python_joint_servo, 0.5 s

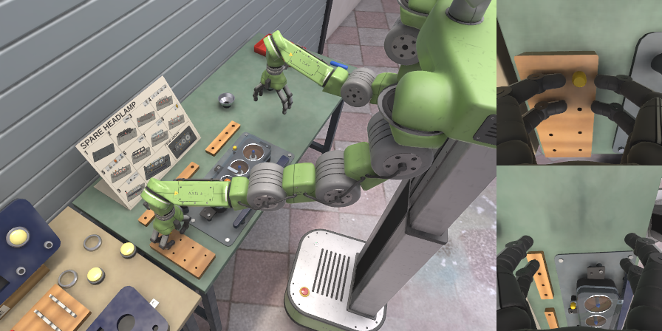R joints 12 -26 84 47 131 134 -47, 466 -280 136, 0 0 -100, -97 26 0, 114, tips 18 -65 147, 18 65 147, -18 65 147, -18 -65 147. L joints 12 34 23 24 29 -97 92, 619 313 14, 0 0 -100, -27 -96 0, 30, tips 18 24 130, 18 -23 130, -18 -23 130, -18 23 130. Torso joints 812. Base. Camera 213 749 1094, 20 -58 -79, -94 -33 0
right.servo_j([0.212, -0.446, 1.458, 0.828, 2.278, 2.333, -0.816])
right.gripper.move(0.114)
right.move_thumb(0.018, -0.065, 0.147)
right.move_index(0.018, 0.065, 0.147)
right.move_middle(-0.018, 0.065, 0.147)
right.move_ring(-0.018, -0.065, 0.147)
left.servo_j([0.213, 0.592, 0.400, 0.419, 0.515, -1.693, 1.602])
left.gripper.move(0.030)
left.move_thumb(0.018, 0.024, 0.130)
left.move_index(0.018, -0.023, 0.130)
left.move_middle(-0.018, -0.023, 0.130)
left.move_ring(-0.018, 0.023, 0.130)
torso.move(0.812)
base.move(0.000, 0.000, 0.000)

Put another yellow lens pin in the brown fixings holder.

right.servo_j([0.212, -0.448, 1.459, 0.829, 2.278, 2.333, -0.817])
left.servo_j([0.203, 0.409, 0.731, 0.476, 0.648, -1.973, 1.740])
left.move_index(0.018, -0.022, 0.130)
